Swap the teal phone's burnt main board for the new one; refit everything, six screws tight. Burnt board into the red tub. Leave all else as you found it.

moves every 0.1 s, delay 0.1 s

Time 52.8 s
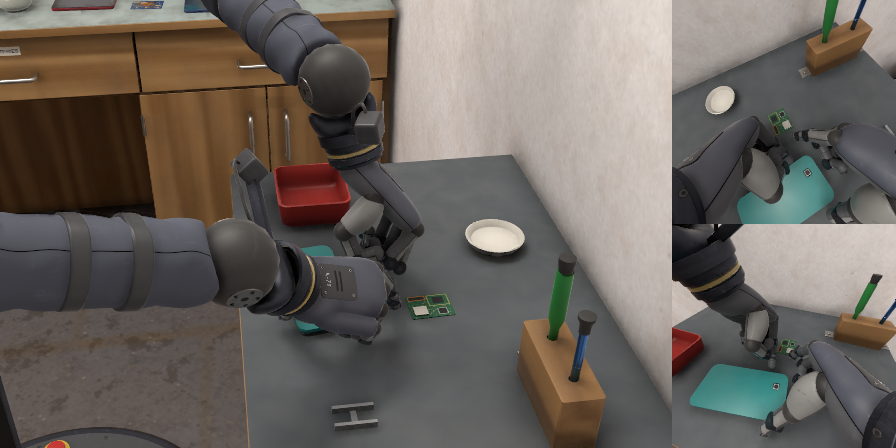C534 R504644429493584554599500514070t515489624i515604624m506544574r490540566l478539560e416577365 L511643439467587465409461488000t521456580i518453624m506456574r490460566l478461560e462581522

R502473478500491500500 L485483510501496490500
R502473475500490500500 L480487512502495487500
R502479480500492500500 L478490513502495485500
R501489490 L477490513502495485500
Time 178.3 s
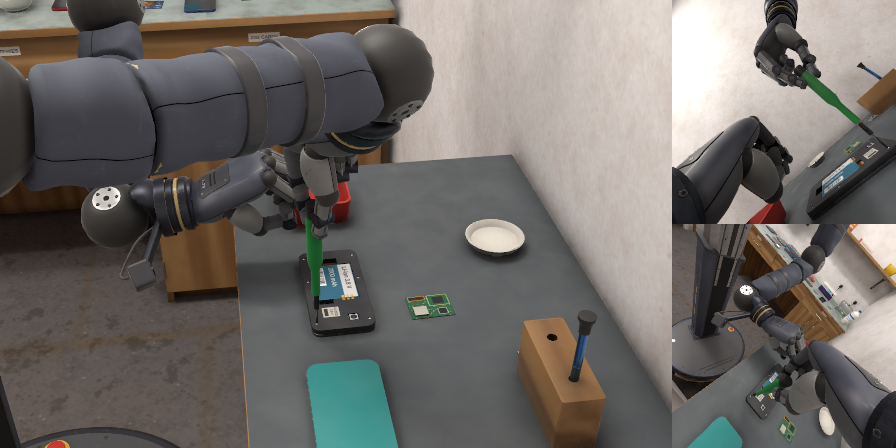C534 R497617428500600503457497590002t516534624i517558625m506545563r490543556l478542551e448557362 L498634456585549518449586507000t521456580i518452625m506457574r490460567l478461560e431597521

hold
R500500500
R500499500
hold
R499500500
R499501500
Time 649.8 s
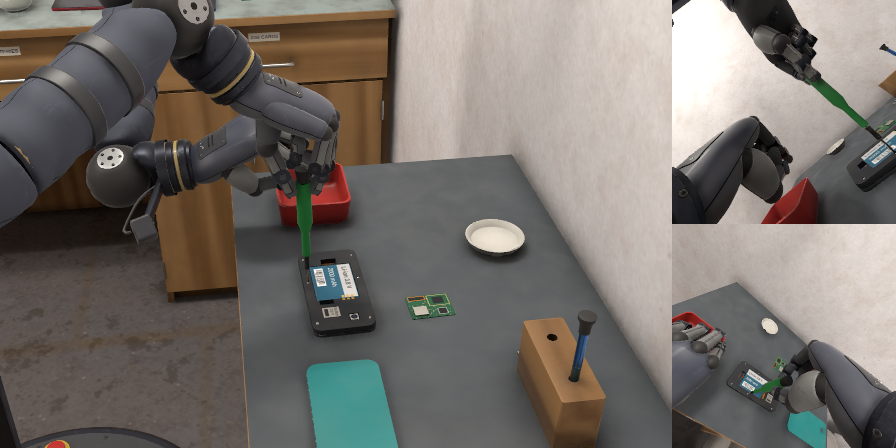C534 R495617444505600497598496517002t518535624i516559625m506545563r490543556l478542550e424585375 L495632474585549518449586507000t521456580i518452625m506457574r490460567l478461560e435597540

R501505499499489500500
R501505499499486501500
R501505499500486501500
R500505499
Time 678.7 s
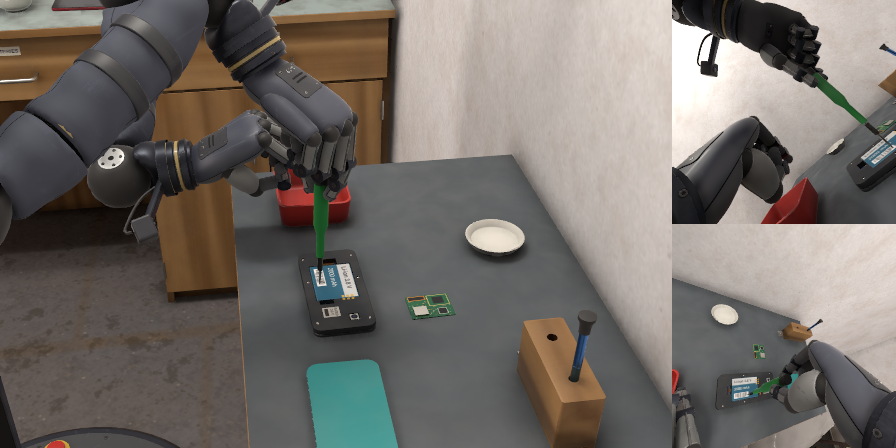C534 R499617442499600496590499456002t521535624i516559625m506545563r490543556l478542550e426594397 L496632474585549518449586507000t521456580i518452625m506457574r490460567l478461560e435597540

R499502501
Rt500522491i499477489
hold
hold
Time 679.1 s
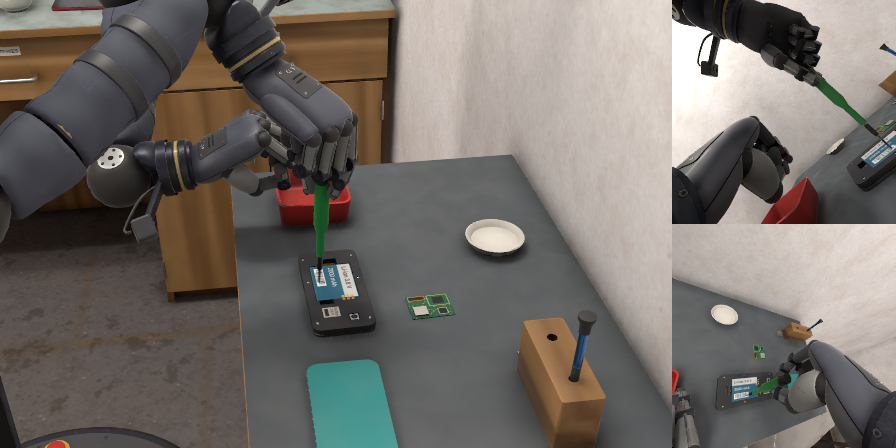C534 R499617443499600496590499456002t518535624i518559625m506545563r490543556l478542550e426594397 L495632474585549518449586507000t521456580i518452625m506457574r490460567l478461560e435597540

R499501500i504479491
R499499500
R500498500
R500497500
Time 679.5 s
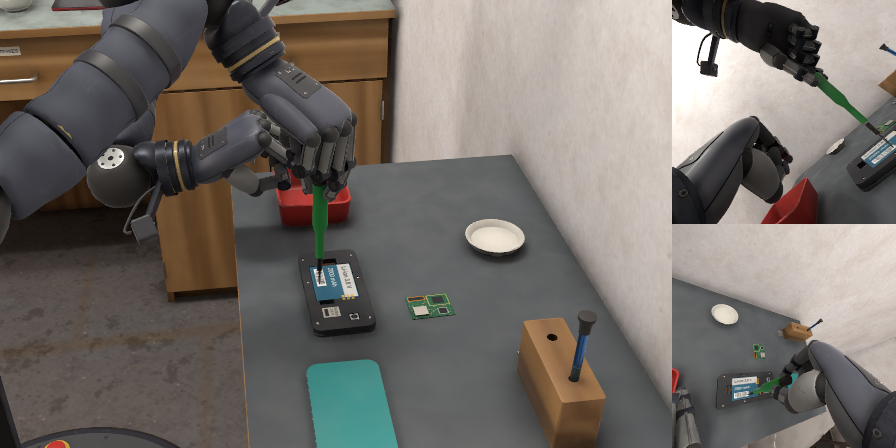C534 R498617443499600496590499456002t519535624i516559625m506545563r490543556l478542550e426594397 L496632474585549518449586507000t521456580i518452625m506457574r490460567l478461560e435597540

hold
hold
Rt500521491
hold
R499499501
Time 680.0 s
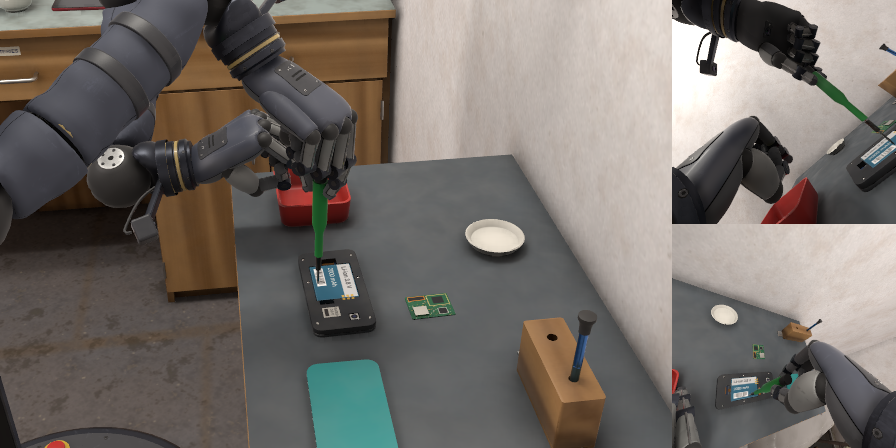C534 R498616443499600496590499456002t519535624i516559625m506545563r490543556l478542550e426594397 L496632474585549518449586507000t521456580i518452625m506457574r490460567l478461560e435597540

R493498504499500499500
R486497507
R489498506499500499500
R495500503t499521492i504478491
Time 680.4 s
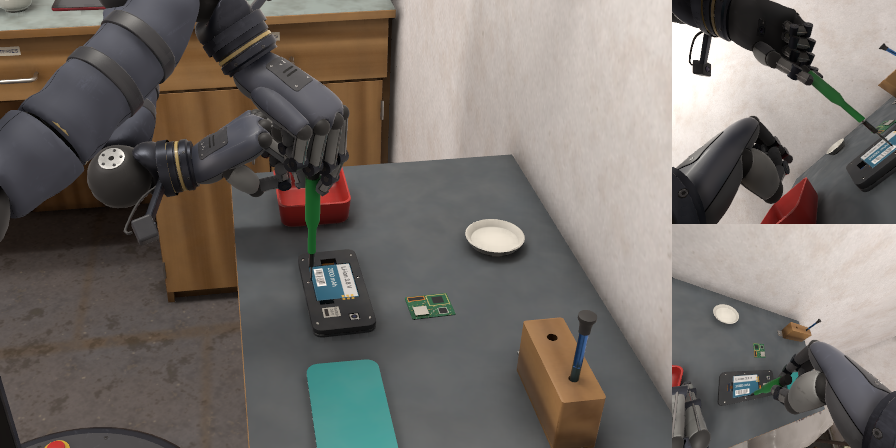C534 R496616444500600496590498456002t519535624i516559625m506545563r490543556l478542550e425595398 L496632474585549518449586507000t521456580i518452625m506457574r490460567l478461560e435597540

hold
hold
hold
hold
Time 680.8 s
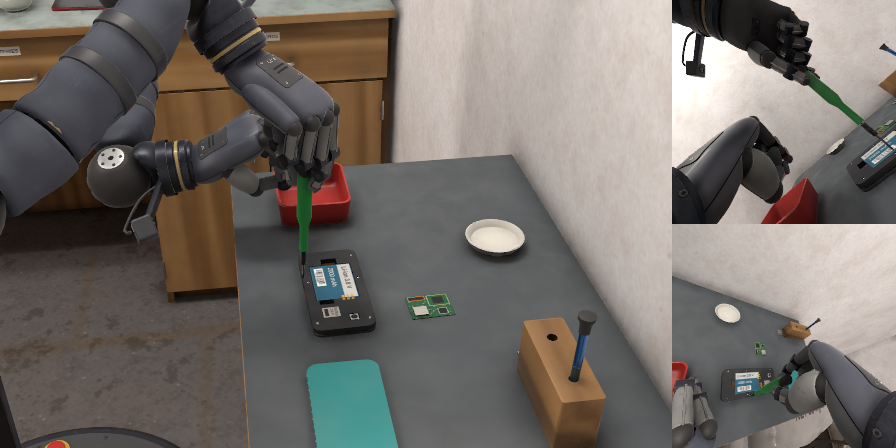C534 R495616445500600495590497456002t517535624i516559625m506545563r490543556l478542550e424595399 L496632474585549518449586507000t521456580i518452625m506457574r490460567l478461560e435597540

hold
hold
hold
hold
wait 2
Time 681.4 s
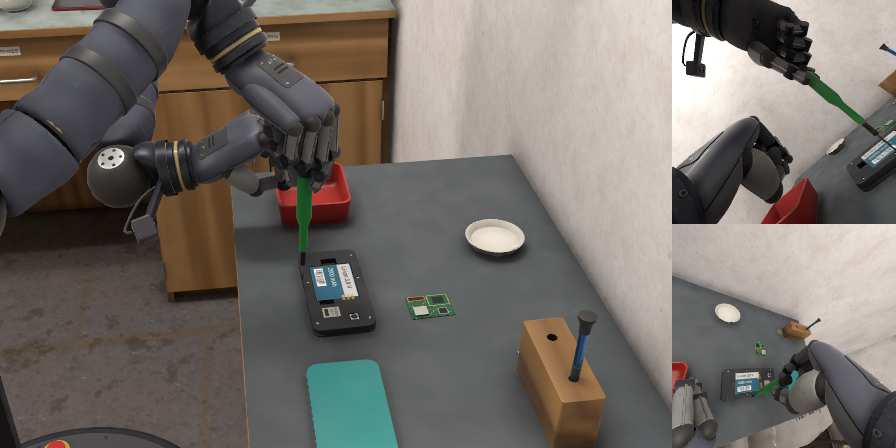C534 R495616445500600495590497456002t517535624i516559625m506545563r490543556l478542550e424595399 L496632474585549518449586507000t521456580i518452625m506457574r490460567l478461560e435597540

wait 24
R500501500501500497500
R500502500501500495500
hold
hold
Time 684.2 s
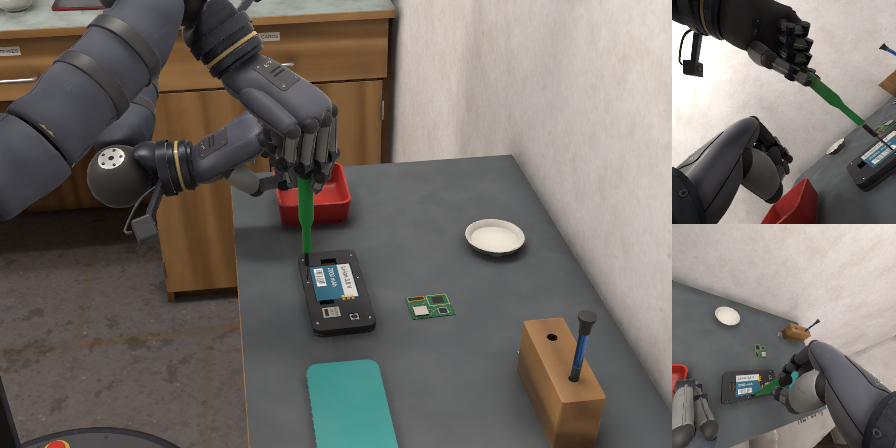C534 R495616445505600496589494456002t517535624i516559625m506545563r490543556l478542550e423595398 L496632474585549518449586507000t521456580i518452625m506457574r490460567l478461560e435597540

R500501500
hold
Rt500521492i503477490
hold
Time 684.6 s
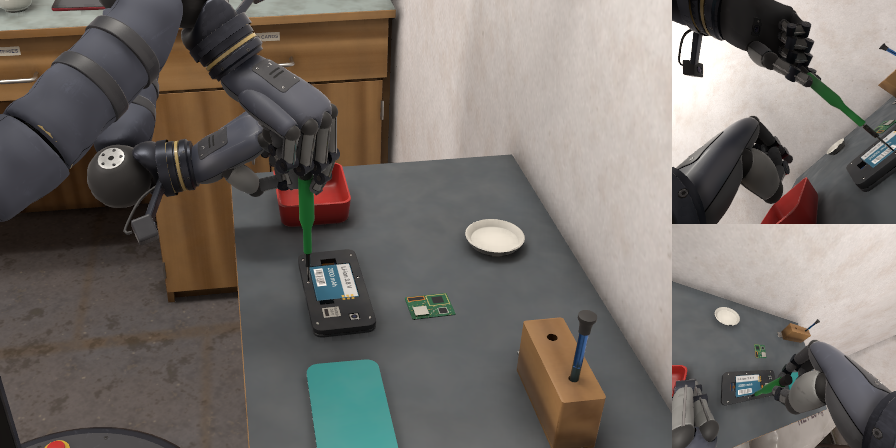C534 R495617445505600496589494456002t516535624i518559625m506545563r490543556l478542550e422595397 L496632474585549518449586507000t521456580i518452625m506457574r490460567l478461560e435597540

hold
Rt506521492
Rt511520493i495480490
hold
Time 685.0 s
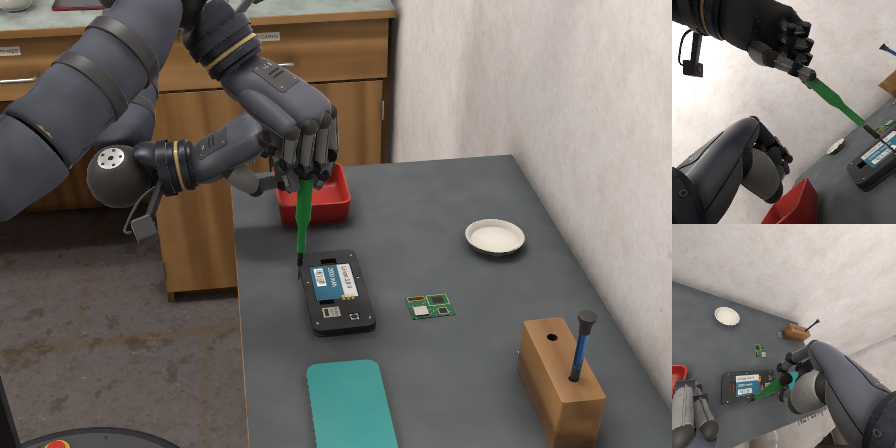C534 R495617445505600496589494456000t509538623i525556625m506545563r490543556l478542550e422595397 L496632474585549518449586507000t521456580i518452625m506457574r490460567l478461560e435597540

Rt514519493i496478489
Rt513522491i502479490
Rt507523491i503480491
hold
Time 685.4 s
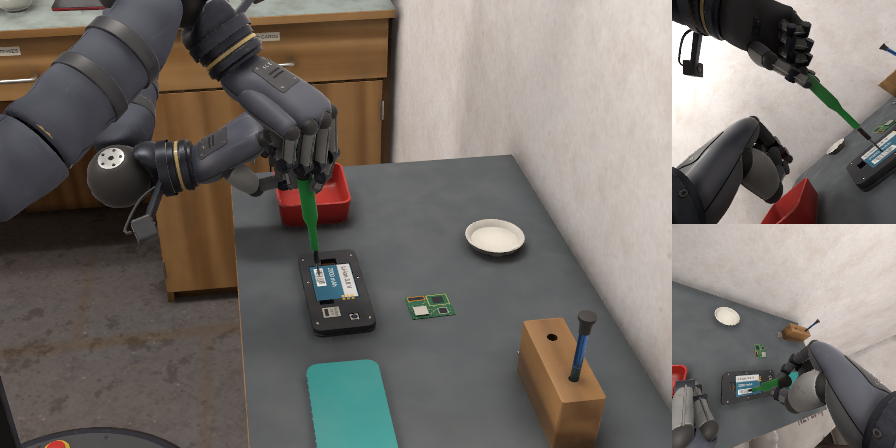C534 R495617445505600496589494456003t519534624i520558625m506545563r490543556l478542550e422595397 L496632474585549518449586507000t521456580i518452625m506457574r490460567l478461560e435597540

Rt502523491i501478490
Ri504480491
R500498500
R500497500
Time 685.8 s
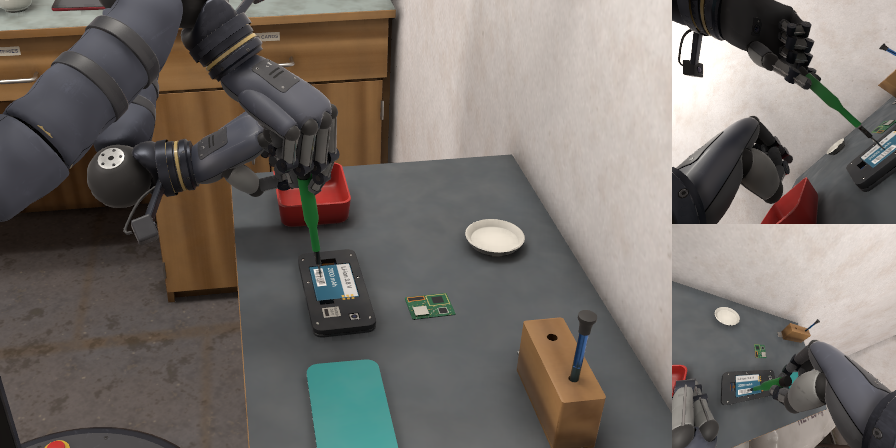C534 R495616445505600496589494456002t520534624i518559625m506545563r490543556l478542550e422595397 L496632474585549518449586507000t521456580i518452625m506457574r490460567l478461560e435597540

Rt500522491i502478490
R500499500
hold
Rt500522491i504479491
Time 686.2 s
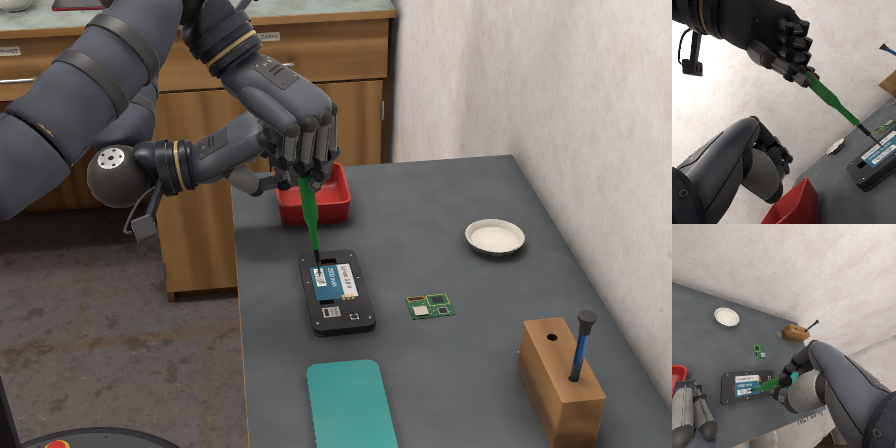C534 R495616445505600496589494456002t519535624i516559625m506545563r490543556l478542550e422595398 L496632474585549518449586507000t521456580i518452625m506457574r490460567l478461560e435597540

hold
hold
hold
hold
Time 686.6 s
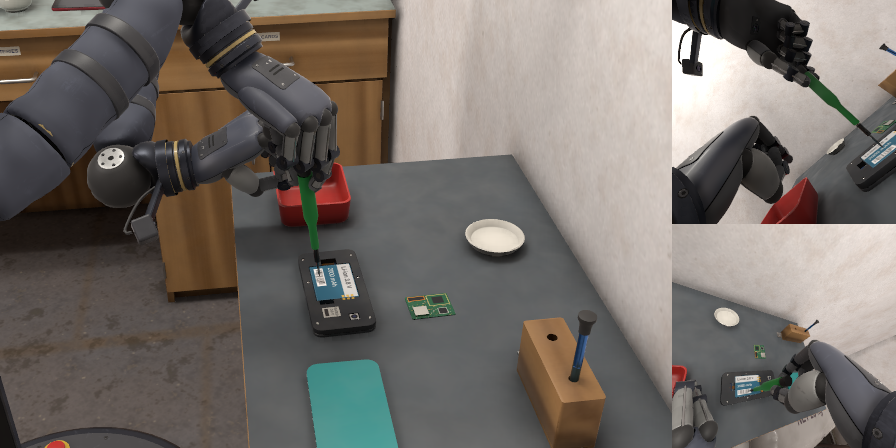C534 R495616445505600496589494456002t519535624i516559625m506545563r490543556l478542550e422595398 L496632474585549518449586507000t521456580i518452625m506457574r490460567l478461560e435597540

hold
Rt499522492
hold
hold
hold
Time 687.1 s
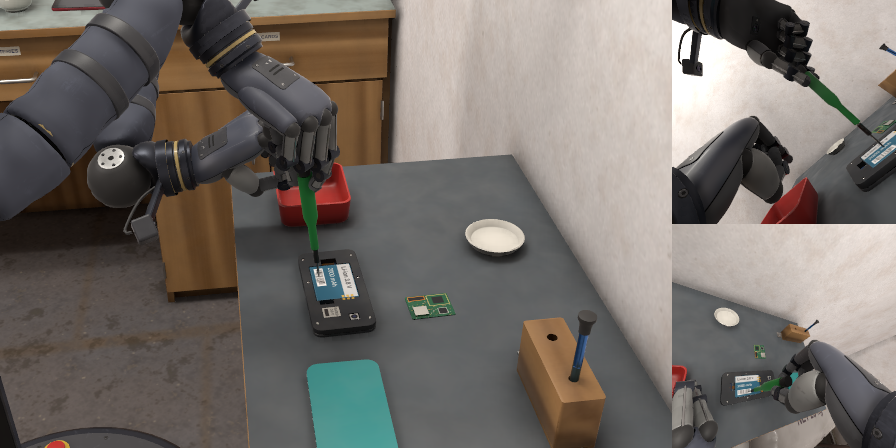C534 R495616445505600496589494456002t518534624i516559625m506545563r490543556l478542550e422595398 L496632474585549518449586507000t521456580i518452625m506457574r490460567l478461560e435597540

hold
hold
hold
hold
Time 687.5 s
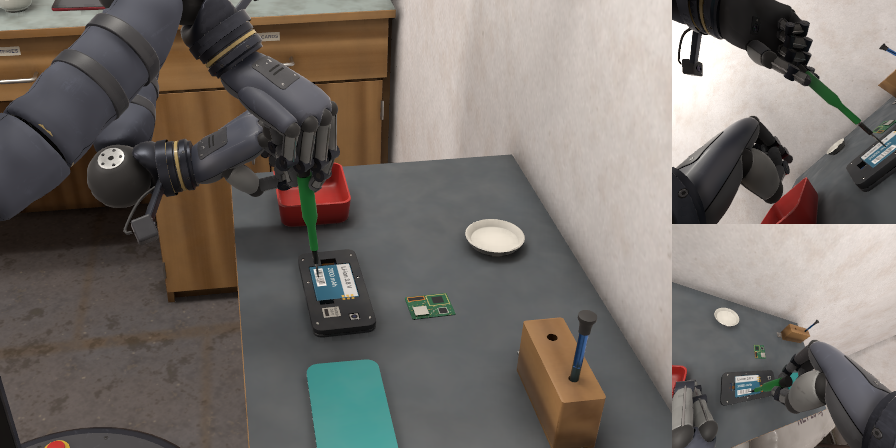C534 R495616445505600496589494456002t517534624i516559625m506545563r490543556l478542550e422595398 L496632474585549518449586507000t521456580i518452625m506457574r490460567l478461560e435597540

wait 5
Rt500523491
hold
hold
hold
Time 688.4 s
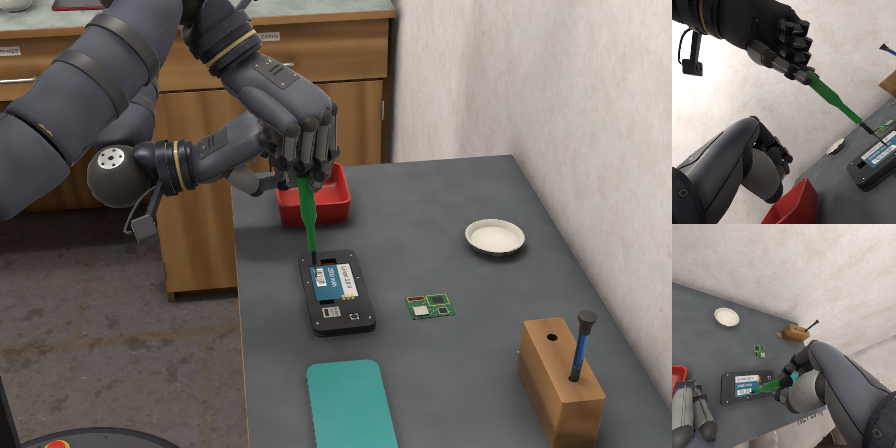C534 R495616445505600496589494456002t515535624i516559625m506545563r490543556l478542550e422595398 L496632474585549518449586507000t521456580i518452625m506457574r490460567l478461560e435597540

hold
hold
hold
hold
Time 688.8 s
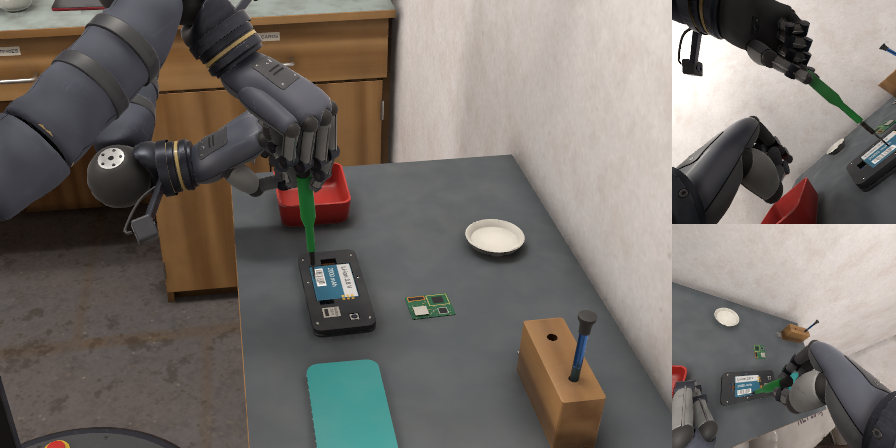C534 R495616445505600496589494456002t514535624i516559625m506545563r490543556l478542550e422595398 L496632474585549518449586507000t521456580i518452625m506457574r490460567l478461560e435597540

Rt504522491
hold
hold
Rt504521492
Ri504480492
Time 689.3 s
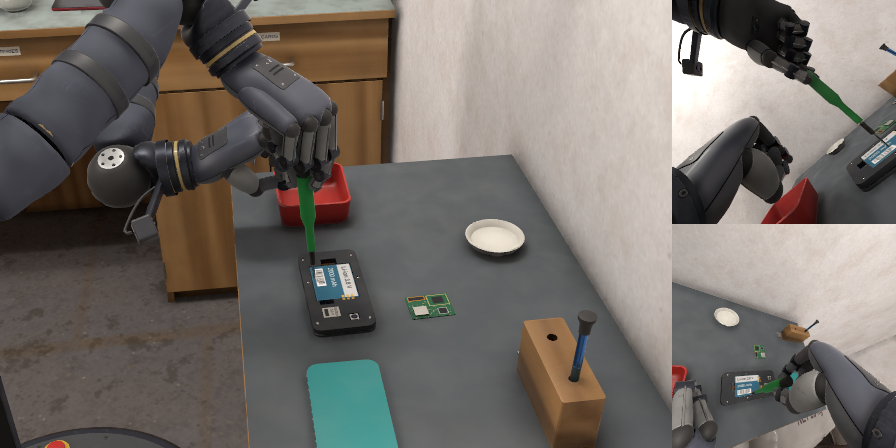C534 R495616445505600496589494456002t515535624i516559625m506545563r490543556l478542550e422595398 L496632474585549518449586507000t521456580i518452625m506457574r490460567l478461560e435597540

Rt503520492i503481492
hold
Rt504519493
hold
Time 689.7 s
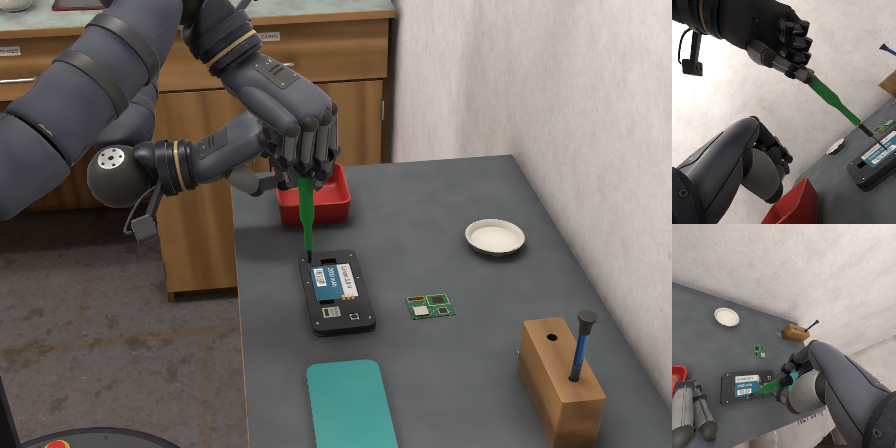C534 R495616445505600496589494456002t514535624i517559625m506545563r490543556l478542550e422595398 L496632474585549518449586507000t521456580i518452625m506457574r490460567l478461560e435597540

Rt505520493i503482493
hold
hold
hold
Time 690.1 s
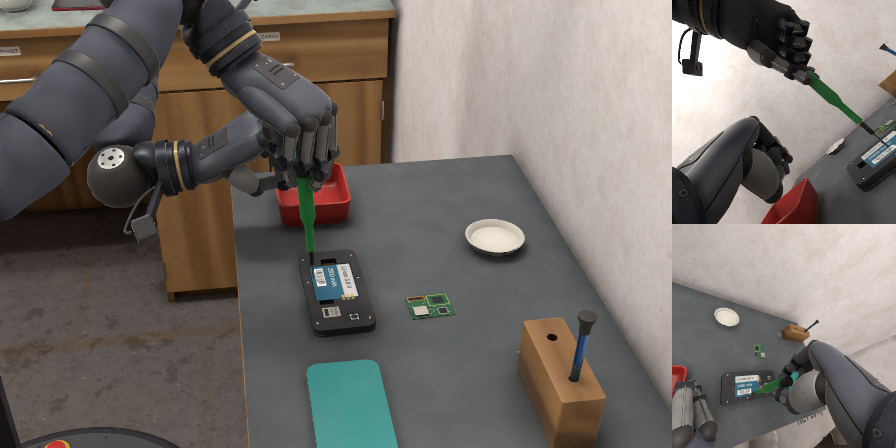C534 R495616445505600496589494456003t515534624i516559625m506545563r490543556l478542550e422595398 L496632474585549518449586507000t521456580i518452625m506457574r490460567l478461560e435597540

hold
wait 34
Rt502519493
hold
hold
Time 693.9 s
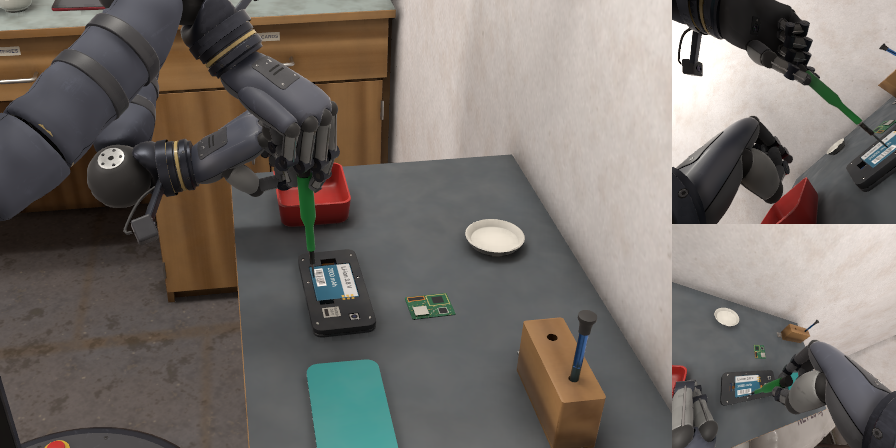C534 R495616445505600496589494456003t516534624i516559625m506545563r490543556l478542550e422595398 L496632474585549518449586507000t521456580i518452625m506457574r490460567l478461560e435597540

hold
hold
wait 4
R500501500500500503500e506499500
R501502501499500505500
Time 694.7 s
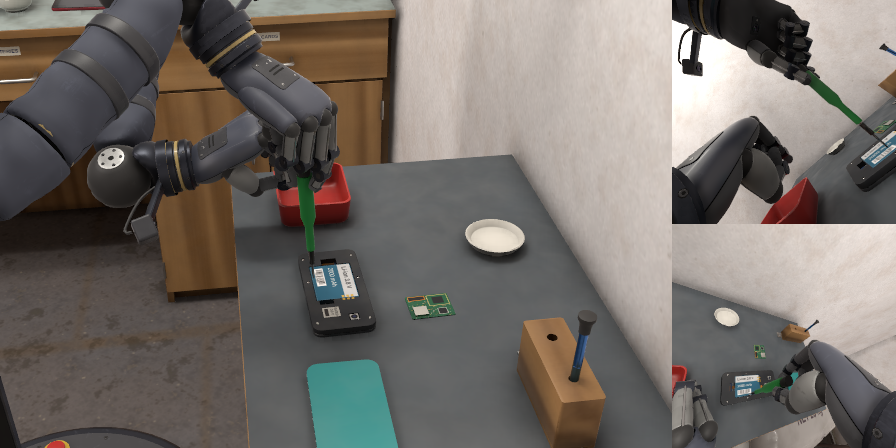C534 R495616445504600496589494456003t516534624i516559625m506545563r490543556l478542550e422595398 L496632474585549518449586507000t521456580i518452625m506457574r490460567l478461560e435597540

hold
hold
R500500500
hold
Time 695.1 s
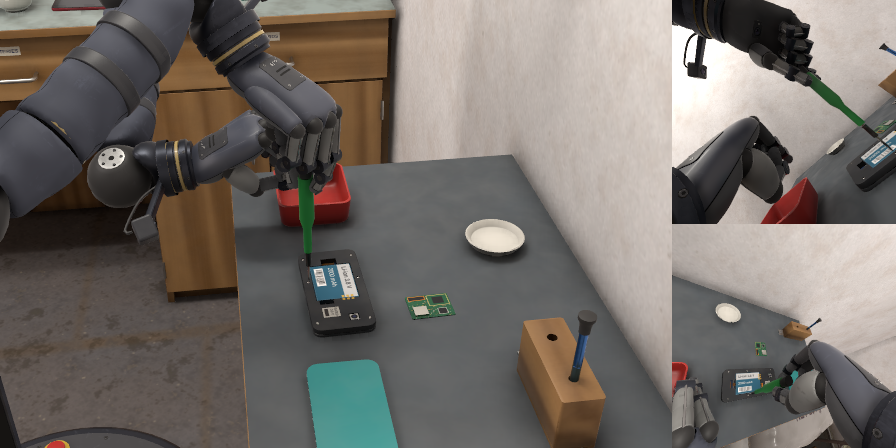C534 R495616445500600495590497456003t516534624i516559625m506545563r490543556l478542550e425595398 L496632474585549518449586507000t521456580i518452625m506457574r490460567l478461560e435597540

hold
hold
R499501500500500501500
R498501500
R498501500
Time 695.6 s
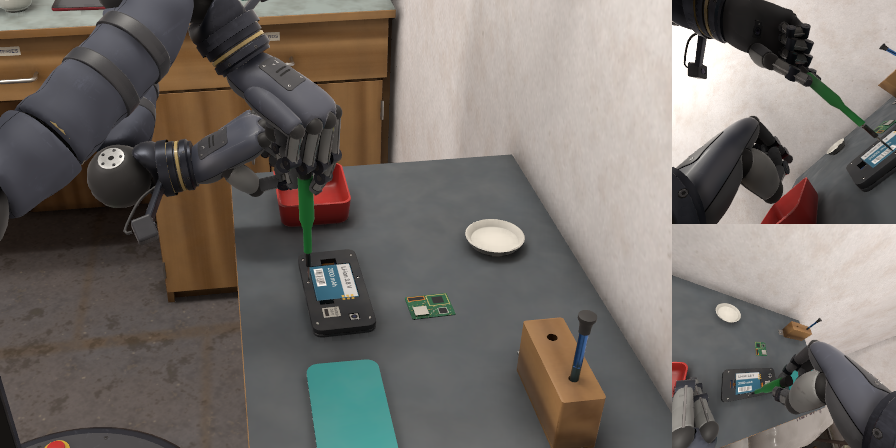C534 R495617445500600495590498456003t516534624i516559625m506545563r490543556l478542550e425595398 L496632474585549518449586507000t521456580i518452625m506457574r490460567l478461560e435597540

R499502500
hold
R500501500
hold
hold
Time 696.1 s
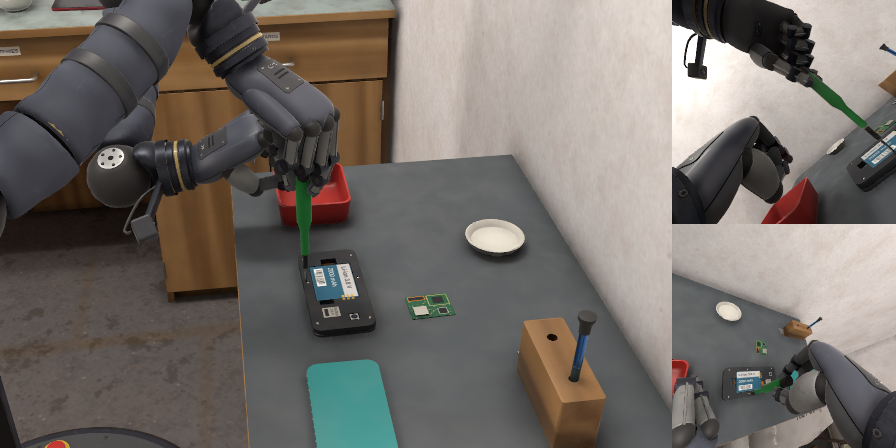C534 R494617445500600495590498456002t516534624i516559625m506545563r490543556l478542550e424595398 L496632474585549518449586507000t521456580i518452625m506457574r490460567l478461560e435597540

R500499500
R500497500
R500497500
hold
hold
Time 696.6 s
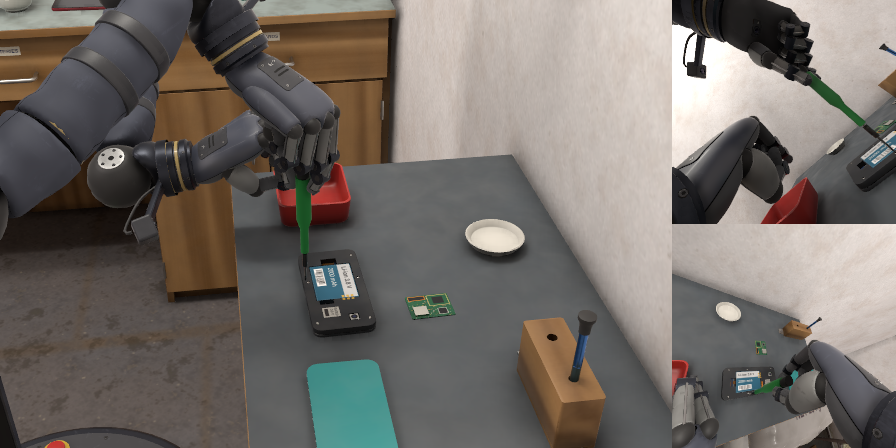C534 R494616445499600495590498456002t516534624i516559625m506545563r490543556l478542550e425595398 L496632474585549518449586507000t521456580i518452625m506457574r490460567l478461560e435597540

hold
R501499500
R502499500
R502501500
R501502500
R500502500
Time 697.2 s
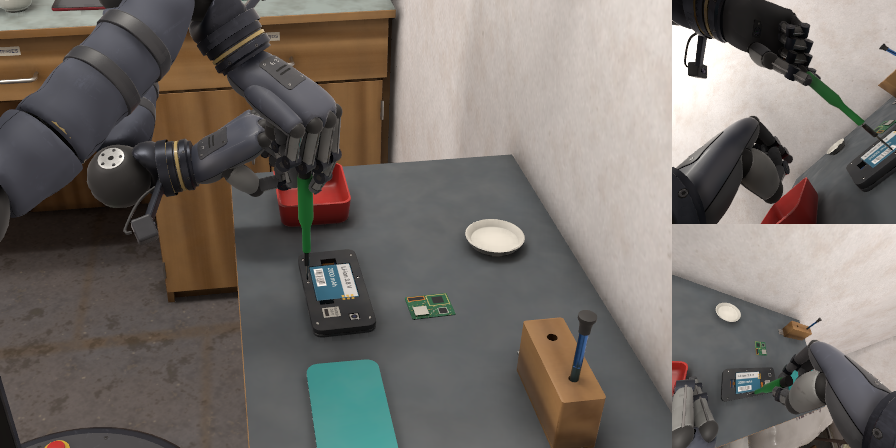C534 R495616445500600495590498456002t516534624i516559625m506545563r490543556l478542550e425595398 L496632474585549518449586507000t521456580i518452625m506457574r490460567l478461560e435597540

R499502500
R499502500
hold
R500501500
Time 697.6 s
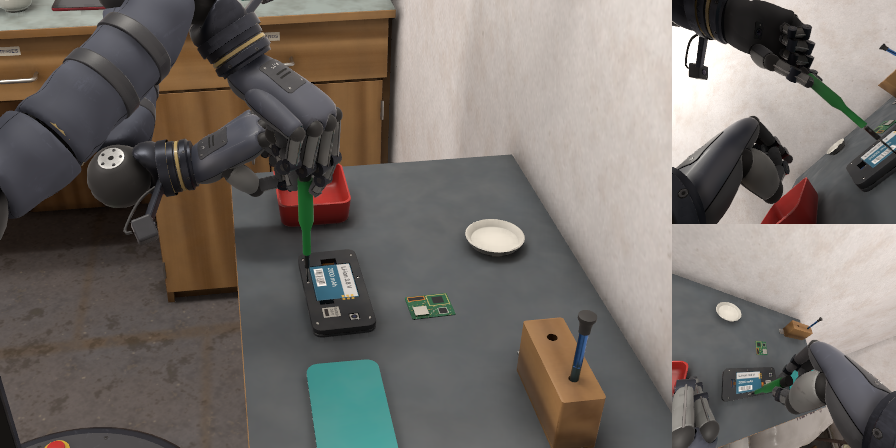C534 R495617445500600495590498456002t516534624i516559625m506545563r490543556l478542550e424595398 L496632474585549518449586507000t521456580i518452625m506457574r490460567l478461560e435597540

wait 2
R500499500
R500497500
hold
R500500500
hold
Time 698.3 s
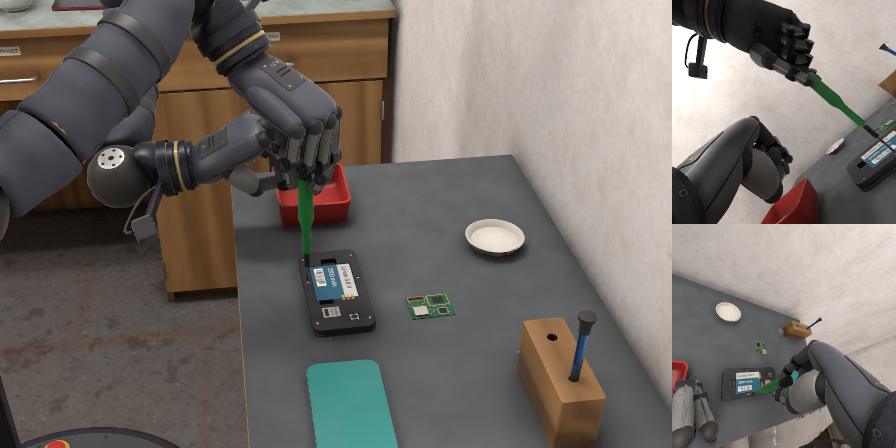C534 R495617445499600495590498456002t516534624i516559625m506545563r490543556l478542550e425595399 L496632474585549518449586507000t521456580i518452625m506457574r490460567l478461560e435597540

R500502499
R500502500
R500502500
hold
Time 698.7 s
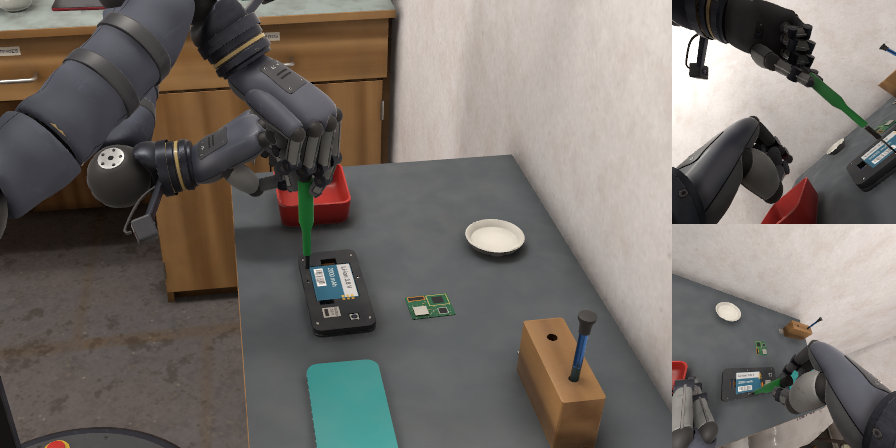C534 R495617445500600495590498456002t516534624i516559625m506545563r490543556l478542550e424595398 L496632474585549518449586507000t521456580i518452625m506457574r490460567l478461560e435597540

hold
R500499500
R500497500
hold
R500500500
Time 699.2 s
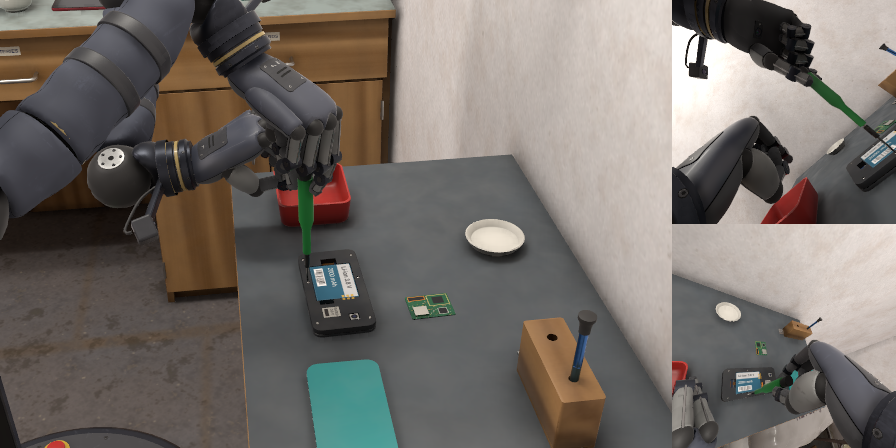C534 R495617445499600495590498456002t516534624i516559625m506545563r490543556l478542550e425595399 L496632474585549518449586507000t521456580i518452625m506457574r490460567l478461560e435597540

hold
R499502500
R500502500
R500502500
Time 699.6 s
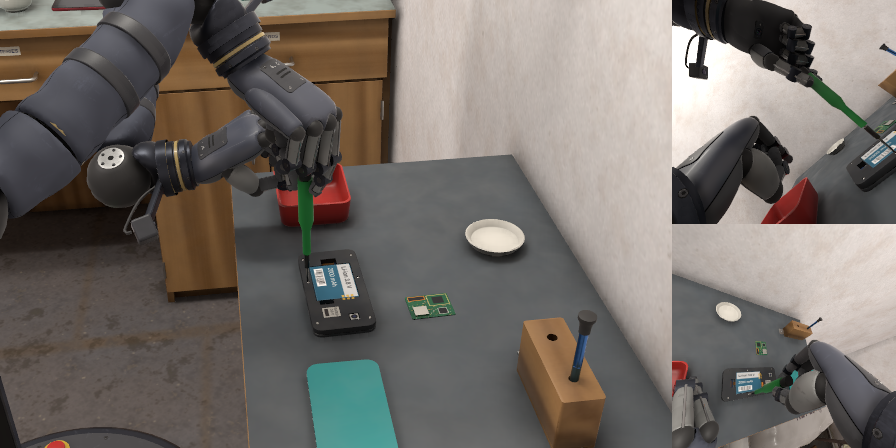C534 R495617445500600495590498456002t516534624i516559625m506545563r490543556l478542550e424595398 L496632474585549518449586507000t521456580i518452625m506457574r490460567l478461560e435597540

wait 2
R500499500
R500497500
hold
R500500500
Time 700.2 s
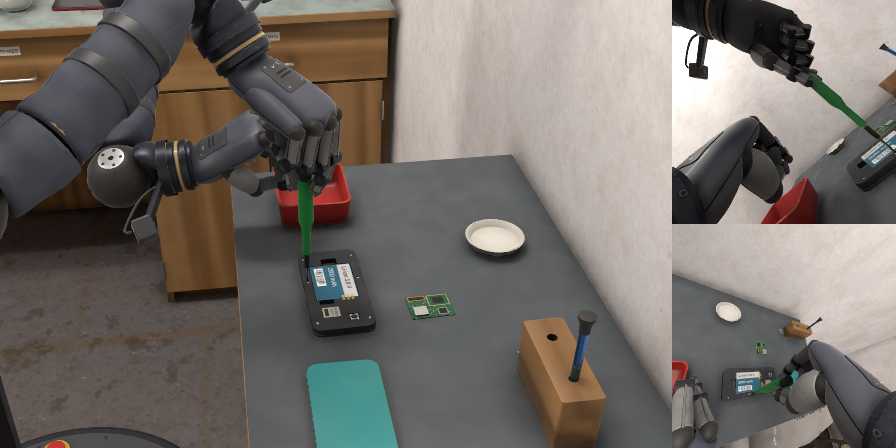C534 R495617445499600495590498456002t516534624i516559625m506545563r490543556l478542550e425595399 L496632474585549518449586507000t521456580i518452625m506457574r490460567l478461560e435597540

R500501500
R500502500
R500502500
hold
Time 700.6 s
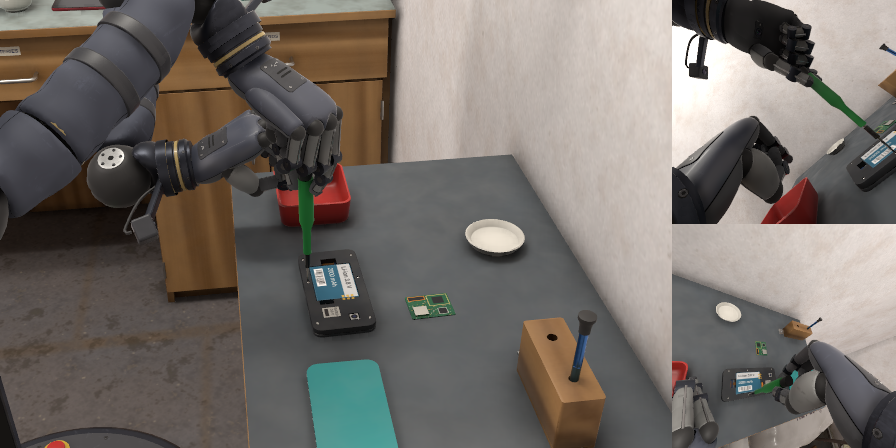C534 R495617445500600495590498456002t516534624i516559625m506545563r490543556l478542550e424595399 L496632474585549518449586507000t521456580i518452625m506457574r490460567l478461560e435597540

hold
R500502500
hold
R499503499
R499503499500499500500
R499503500500493500500
R500503500500485500500
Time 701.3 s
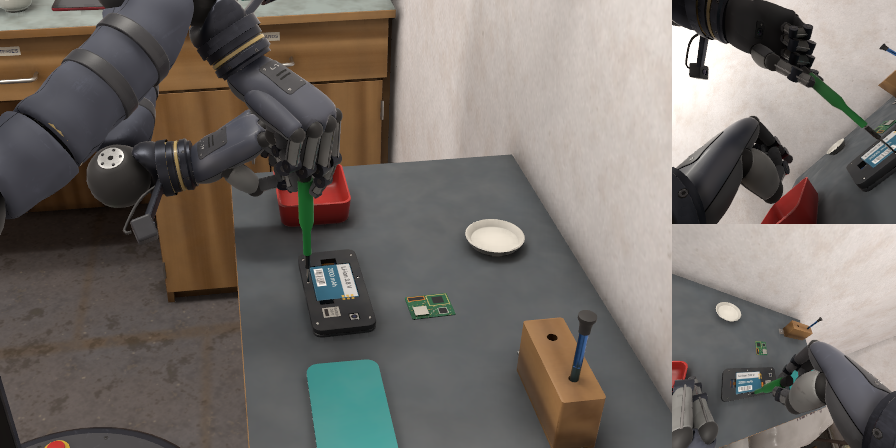C534 R495617445500600495590498456002t516535624i516559625m506545563r490543556l478542550e424595398 L495632474585549518449586507000t521456580i518452625m506457574r490460567l478461560e435597540

R500503499500476500500e499490469
R500503499500470500500
R500503499500467501500
R500503500500466501500
